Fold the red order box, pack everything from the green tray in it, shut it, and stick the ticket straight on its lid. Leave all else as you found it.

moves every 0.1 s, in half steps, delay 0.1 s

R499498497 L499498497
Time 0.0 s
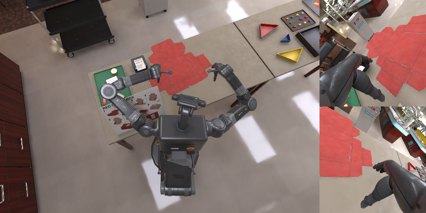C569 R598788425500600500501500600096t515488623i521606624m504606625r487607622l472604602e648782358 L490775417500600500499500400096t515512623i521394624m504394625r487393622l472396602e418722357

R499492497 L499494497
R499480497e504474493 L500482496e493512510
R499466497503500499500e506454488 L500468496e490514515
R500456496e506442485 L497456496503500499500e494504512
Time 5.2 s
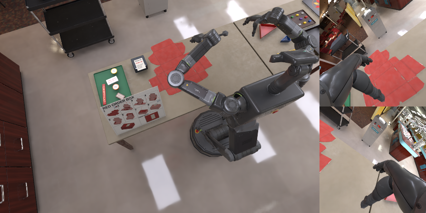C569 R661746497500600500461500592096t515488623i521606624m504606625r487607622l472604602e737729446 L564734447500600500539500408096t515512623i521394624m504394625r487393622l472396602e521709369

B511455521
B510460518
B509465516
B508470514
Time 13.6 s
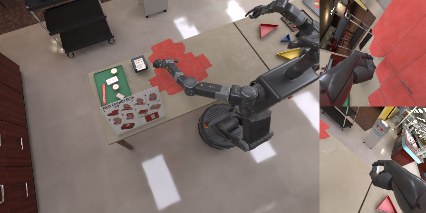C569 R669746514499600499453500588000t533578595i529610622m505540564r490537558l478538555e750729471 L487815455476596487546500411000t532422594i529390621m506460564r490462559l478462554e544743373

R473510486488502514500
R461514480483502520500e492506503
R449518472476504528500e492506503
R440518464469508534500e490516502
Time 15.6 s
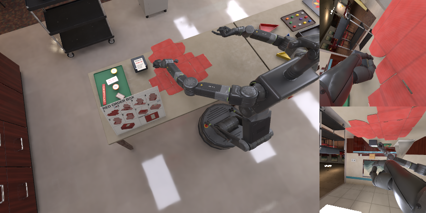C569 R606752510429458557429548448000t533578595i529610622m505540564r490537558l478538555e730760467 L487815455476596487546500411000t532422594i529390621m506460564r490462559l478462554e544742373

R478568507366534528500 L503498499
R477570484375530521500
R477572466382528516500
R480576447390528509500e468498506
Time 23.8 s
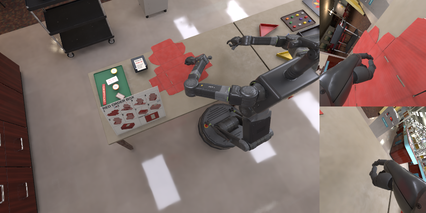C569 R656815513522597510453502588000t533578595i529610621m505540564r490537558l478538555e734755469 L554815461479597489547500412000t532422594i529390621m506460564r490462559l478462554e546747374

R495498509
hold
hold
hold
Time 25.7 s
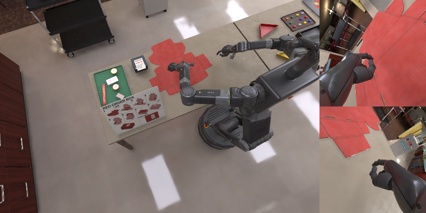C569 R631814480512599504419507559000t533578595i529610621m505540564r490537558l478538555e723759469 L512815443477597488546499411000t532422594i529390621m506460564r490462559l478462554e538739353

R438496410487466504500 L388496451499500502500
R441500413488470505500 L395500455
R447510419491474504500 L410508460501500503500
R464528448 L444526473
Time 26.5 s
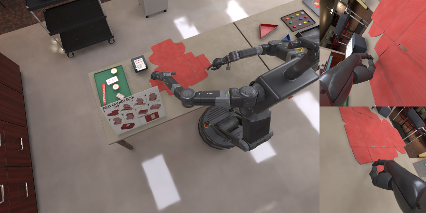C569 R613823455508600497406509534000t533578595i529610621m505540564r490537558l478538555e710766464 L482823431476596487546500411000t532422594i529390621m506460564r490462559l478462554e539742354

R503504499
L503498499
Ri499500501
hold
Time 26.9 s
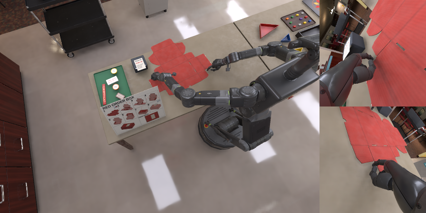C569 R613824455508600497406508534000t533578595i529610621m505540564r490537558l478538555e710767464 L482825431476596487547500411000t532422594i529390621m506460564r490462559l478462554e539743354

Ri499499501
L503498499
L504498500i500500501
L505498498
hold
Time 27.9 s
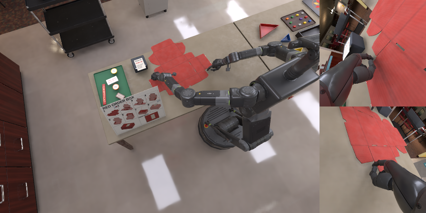C569 R613824455507600497406508534000t533578595i529610622m505540564r490537558l478538555e710767464 L483825431476596488547500412000t532422594i528390621m506460564r490462559l478462554e539743354

R503508499 L503506499i501501500
R503508499 L503506499
Ri500499501
hold
hold
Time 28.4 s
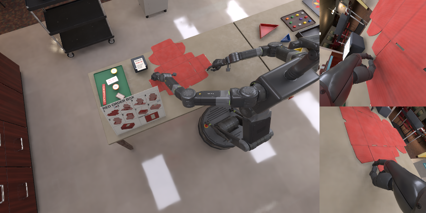C569 R613825455506600498406507534000t533578595i529610621m505540564r490537558l478538555e711767464 L483825431475596489547502412000t532422594i528389621m506460564r490462559l478462554e539743354

R495504504498498499500 L507502499
R488502510500496500500 L514498498i502502501
R483502511500494500500 L520498497i502503501
R484502510500494500500 L522498496
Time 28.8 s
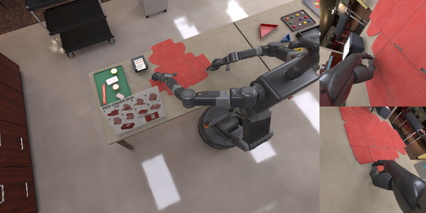C569 R611825457505600498405505531000t533578595i529609622m505540564r490537558l478538555e710767464 L485825430475596488547501412000t532422594i529388621m506460564r490462559l478462554e539743352

R499502506500500500500i500501500 L525498499i501504501
R517502502501506498500e509498505 L528498503
R535502502499514497500 L540498509e497494496
R546500503499520497500 L553500516i503503501
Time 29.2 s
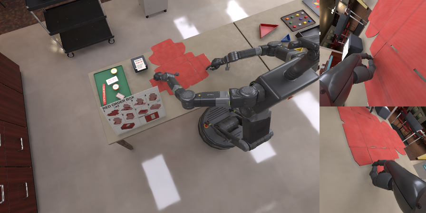C569 R613825458505600498406505535000t533578595i529611621m505540564r490537558l478538555e712767465 L490825431475596488547501412000t532422594i527390621m506460564r490462559l478462554e539742351

R556498504499524497500 L562500519i504504502
R561500504498526495500 L569500520
R563500503498526495500 L570500521i504503501
R561500504497526496500 L570502522
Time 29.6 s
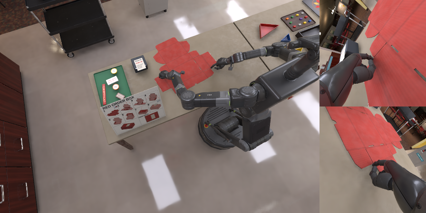C569 R625825459506600496414507551000t533578595i529611621m505540564r490537558l478538555e722768463 L502824435475596488547501412000t532422594i528391622m506460564r490462559l478462554e539743350

R561500504497526496500 L572502521
R561500504497528496500 L572502521
R560500506497528496500e539496493 L571502523i503502501e504506518
R559500508497526496500 L571502523e504504518
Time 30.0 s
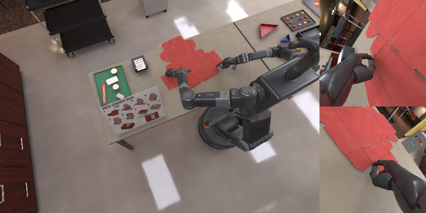C569 R638824460506600494426509567000t533578595i529611621m505540564r490537558l478538555e731769461 L516825440475596488547501412000t532422594i529391622m506460564r490462559l478462554e540745352

R559500508497526496500 L572500521i503501501
R560500506497528496500 L574502522i503501500
R559498508497528496500 L572502521i503501500
R559500508497528496500i500499500 L571502523i503502500
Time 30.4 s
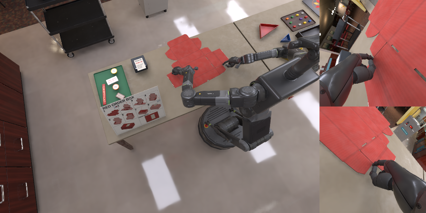C569 R650824462506599491441511580000t533578595i529611621m505540564r490537558l478538555e740768459 L530825444475596488547501412000t532422594i529390621m506460564r490462559l478462554e541748357

R556500509496524498500 L570500522
R557500511497520496500i500498500 L571500523e510510532
R560498515499512493500 L570500521
R563498517501506489500 L570500521499502497500i502502501
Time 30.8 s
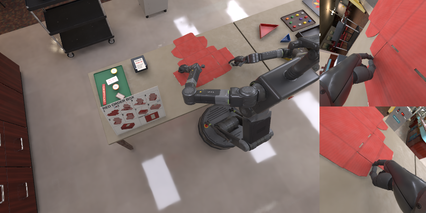C569 R662824465507599490453512588000t533578595i529610621m505540564r490537558l478538555e749765457 L544825449475596488547501412000t532422594i530390621m506460564r490462559l478462554e543750363

R563498517504502484500i500498501e533470501 L570502521502502492500
R562498516506500480500 L566502520505502487500
R549498514505500482500i499498501 L554502517505502487500
R534500508503500486500 L539502511504502488500
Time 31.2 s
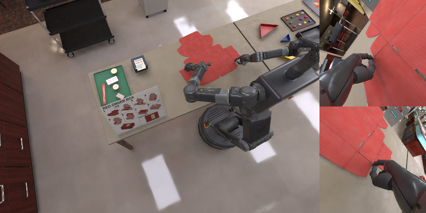C569 R674823468518598494456513589000t533578595i529609621m505540564r490537558l478538555e755760457 L557825453482598491547501412000t532422594i529390622m506460564r490462559l478462554e546753367

R519500503500500491500 L522502505
R509500500 L508500502i501502500
R509494496497500496500i500499501 L495494504
R513484497498500495500 L487484507498502504500
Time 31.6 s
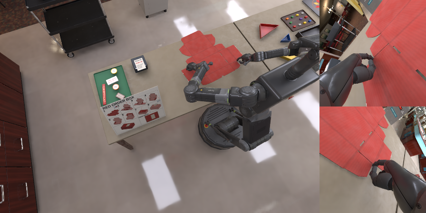C569 R678822469522597494456515589000t533578595i528609622m505540564r490537558l478538555e757759457 L559825454485598492547500412000t532422594i529391621m506460564r490462559l478462554e546754367

R501466516502500496500 L486464511496500507500
R482456540505498498500i501501499 L490452515496500507500i499499500
R462470570509498500500 L486460527497500505500i499498500e500478527
R448490597511498501500 L482478531497500505500
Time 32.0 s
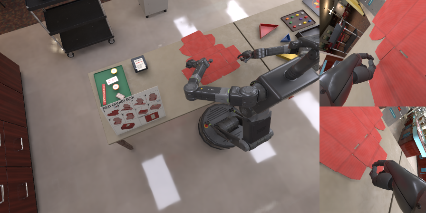C569 R675816477523597498456512589000t533578595i529609621m505540564r490537558l478538555e753757460 L556817458480597490547500411000t532422594i529391622m506460564r490462559l478462554e546750371

R443500610511498501500e445502528 L486490522
R442500612513498502500e442500529 L496496507499500502500
R443498606513498502500
R450498593513496502500
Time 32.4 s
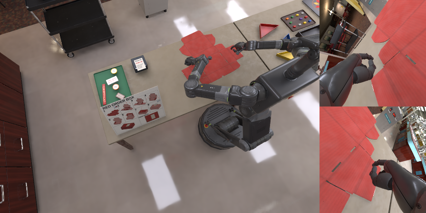C569 R662816501523597505455506589000t533578595i529610621m505540564r490537558l478538555e741758466 L555816461479597489547500412000t532422594i529390622m506460564r490462559l478462554e546750373

R459498580510498503500
R470500559508498502500
R484498532
hold
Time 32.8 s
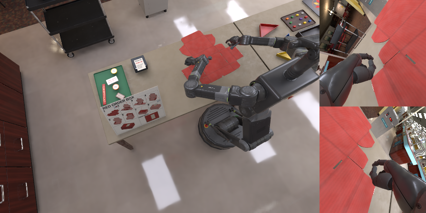C569 R655817514522597510453501588000t533578595i529610621m505540564r490537558l478538555e733758468 L554816461478597489547500412000t532422594i529390622m506460564r490462559l478462554e546750373

L501498498
hold
hold
hold
hold
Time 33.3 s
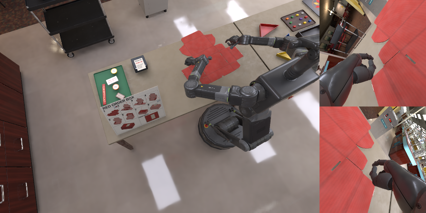C569 R655816515522597511453500588000t533578595i529610621m505540564r490537558l478538555e733758468 L554816461478597489547500412000t532422594i529390622m506460564r490462559l478462554e546750373

L498498499
hold
L501498498
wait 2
R497522501500498500500 L505522496500498500500
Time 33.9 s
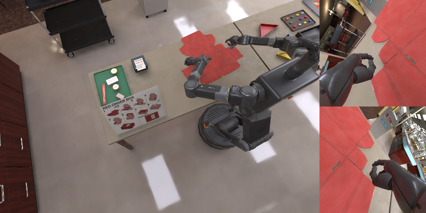C569 R655816515522597511453500588000t533578595i529610621m505540564r490537558l478538555e733758468 L554816461478597489547500412000t532422594i529390622m506460564r490462559l478462554e546750373

R496544503 L507544495500496500500
R497544501500498500500 L507544495
R496526498e492506498 L507528499
R490512493 L512512504
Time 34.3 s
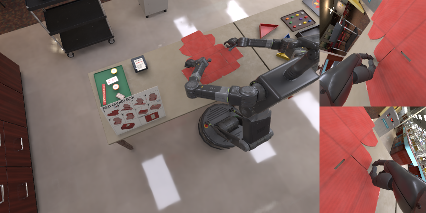C569 R654825515521597511452501588000t533578595i529610621m505540564r490537558l478538555e731761466 L556825460479597488548500412000t532422594i529390622m506460564r490462559l478462554e549754374

R487504491 L515502506
R490502493 L512502504
R496502495498500504500i501499501 L504502502501500498500
R499502497491498513500i502499501 L501502498507500486500
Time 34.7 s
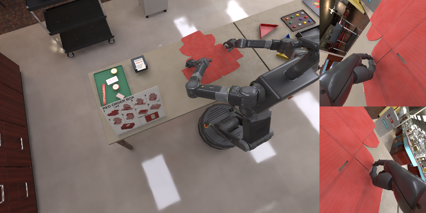C569 R652825514520597512452499588000t533578595i527610621m505540564r490537558l478538555e730762466 L557825462479597489549501413000t532422594i527390622m506460564r490462559l478462554e550755375

R504504497484498526500 L497502496512500472500
R505504498482498531500i504499500 L496502495515502467500i503501500e482492461
R505504498481498533500 L496502495517502466500
R504502500479498532500 L497502496517502466500
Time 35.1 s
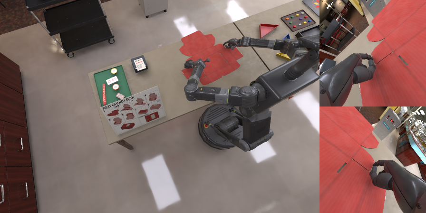C569 R653826514500600501452499588000t533578595i527611621m505540564r490537558l478538555e737762464 L557826461500600500549500413000t532422594i527390621m506460564r490462559l478462554e546754367

R503500499479498532500i504498501 L499500497518502464500i503501500
R502500496480500535500 L500500496518502464500i504501500
R502498496482498536500i505497501 L502498496517502466500
R500498496482498536500 L503496499519502467500i505502500
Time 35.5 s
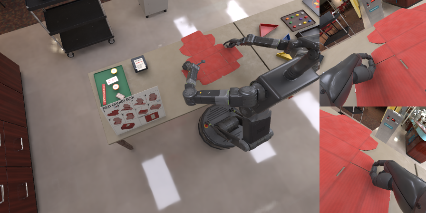C569 R653826514476596487453500588000t533578595i527611621m505540564r490537558l478538555e744761462 L557826461524596513549499413000t532422594i527389621m506460564r490462559l478462554e544754360

R497494496483498534500 L504494500519502467500e493490483
R494492495484498532500i506498500 L506492501518502469500i506502500
R490490493486496527500 L510488503516502474500i506503501
R487484491490496520500e501494503 L515484506512502481500
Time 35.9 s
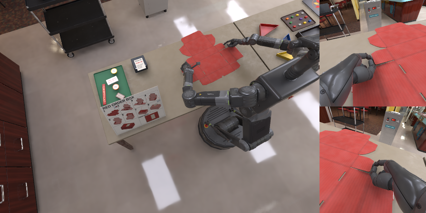C569 R653825514455586476453500589000t533578595i527610621m505540564r490537558l478538555e747761461 L557825461544586525550500413000t532422594i527390620m506460564r490462559l478462554e543752356

R481476488494496512500i507498501 L520476508508504488500i507504501
R479472485 L524472510
R478472482i507496501 L529472510
R481482484i507495502 L526484507i507503501
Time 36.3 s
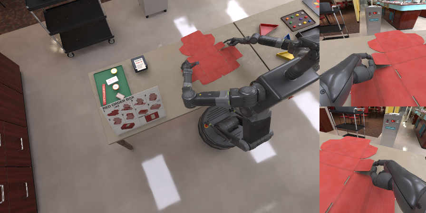C569 R650819513450583475454499589000t533578595i529613620m505540564r490537558l478538555e748759461 L559819463548583529551501414000t532422594i528389620m506460564r490462559l478462554e542751355

Ri506493502
L517506502496506498500i505503502
Ri503491503 Li504505502
Ri502492503 L514506503i503506503
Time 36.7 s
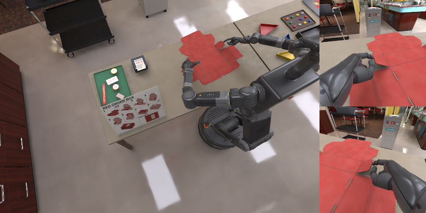C569 R650818513449583476454498589000t533578595i532613620m505540564r490537558l478538555e748759461 L560818463548582530551502414000t532422594i532387620m506460564r490462559l478462554e542751355

Ri502491503 Li502507503
R490506488i501491503 L516506504
R485496486 L521496507495506502500i501508503
R476484481498494495500i500490503 L531486509494506504500i500508502
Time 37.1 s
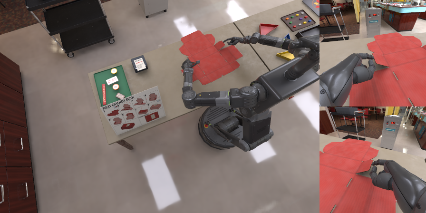C569 R649817513449583476454498589000t533578595i531613620m505540564r490537558l478538555e748759462 L560817464548583530551502414000t532422594i532388621m506460564r490462559l478462554e542751355

R473480479500494491500i500489504 L535482511490506506500
R471482478502492487500i499488504 L537484512491508509500
R471490478508484488500 L534490513494516512500i499508503
R472498481513476489500 L529498513498524517500i498509503
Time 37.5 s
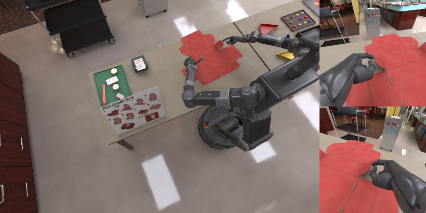C569 R644812510454586478451496587000t533578595i531612620m505540564r490537558l478538555e746758463 L565812467544586527547504412000t532422594i533387620m506460564r490462559l478462554e543751357

R472508481514472489500i498488504 L530506516499528520500
R469514482515470488500i497487504 L532514516497528519500i497511504e503490538
R467520481514470487500i497486504 L531520518497528519500e504488540
R469526482514472487500i496485505 L528522519497528519500i496510504
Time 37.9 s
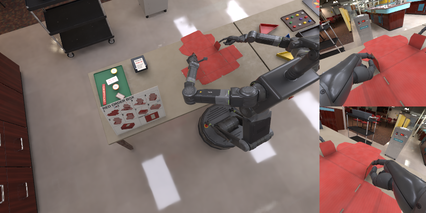C569 R638814507463591481435489575000t533578595i530603623m505540564r490537558l478538555e741758465 L571814470536591521529511405000t532422594i530396623m506460564r490462559l478462554e543749364

R465514489516472490500i498494501 L527512523500528518500i498504501
R470516489514474489500i498497501 L526516520500526518500i498503501
R471522487512482490500 L527520518498518517500i498501500
R473524486510490489500i499501500e465502507 L527524514495510513500
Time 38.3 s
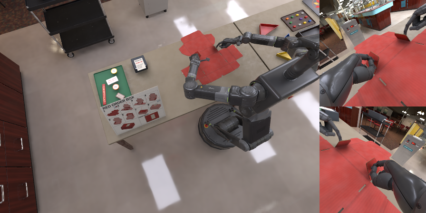C569 R631818506472595485422487561000t533578595i527597625m505540564r490537558l478538555e734759467 L576818475527595515510513401000t532422594i527399624m506460564r490462559l478462554e546749372

R478526486507496486500i499503500 L524526510494504512500i500498499
R483520489506500488500i500504499 L519522507494500512500i501497499
R488516492505500491500i501505499 L513516505495500509500i501496499
R496504494505500494500i501505498 L507504499496500507500i502494498
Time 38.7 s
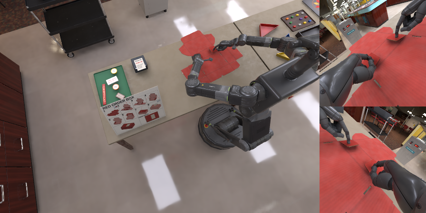C569 R628823504480597489420491560000t533578595i527601624m505540564r490537558l478538555e728760468 L579823477520597511508509401000t532422594i527397623m506460564r490462559l478462554e549752377

R509460491505502491500i501505499 L504460488495498509500
R523416490505504489500i501506498 L497416476495496511500i502494498
R547402500508504488500i502507497 L474402459494494512500i501495498
R575416507506504488500i501504498 L451416441494494512500i500498499
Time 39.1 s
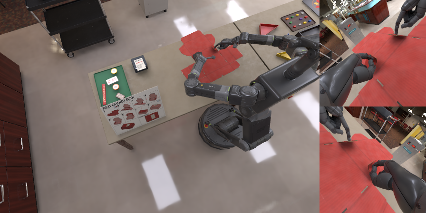C569 R633810503487599494421494561000t533578595i528608622m505540564r490537558l478538555e734754469 L577810472512599507510506401000t532422594i529390621m506460564r490462559l478462554e545746373

R598444510505506487500 L438444423494496512500e463450432
R612470506505506487500 L435472408491496513500i500501501
R618496498506504488500e587466475 L439496399491496513500
R620512490507504486500e586466468 L445512393492496512500
